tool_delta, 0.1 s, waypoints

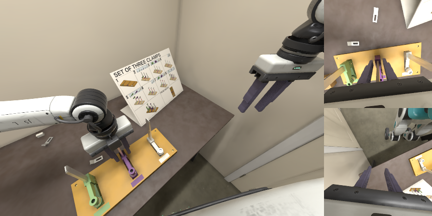R 301 269 264, 0 100 0, -100 0 -8, 50. L -153 434 173, 1 100 -1, 78 0 63, 37. Base. Camera 1337, 0 72 70, 100 0 0

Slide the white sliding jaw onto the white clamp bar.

R500500500 L500500480501500501500 B500500500
